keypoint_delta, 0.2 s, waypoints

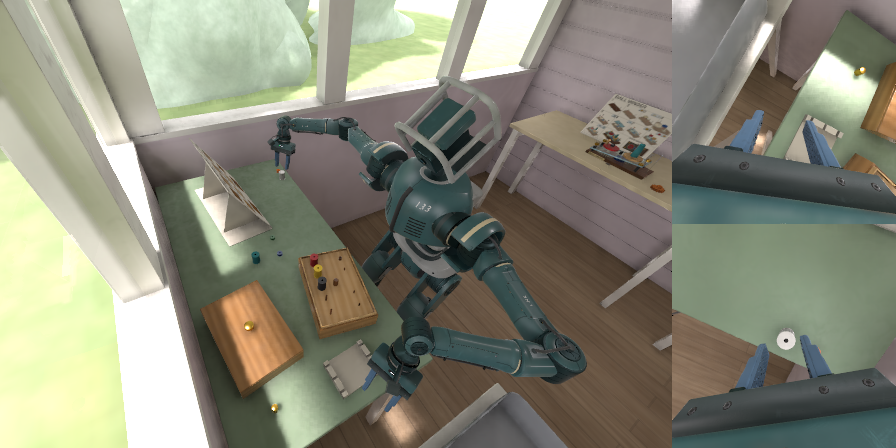R -203 869 1279, -8 98 -20, -93 0 37, 45. L 161 790 228, -27 92 -28, -75 -1 67, 56. Base. Camera 949, 5 70 71, 100 -8 0

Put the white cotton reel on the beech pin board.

R498522501501499498500499497 L499500500 B500500500
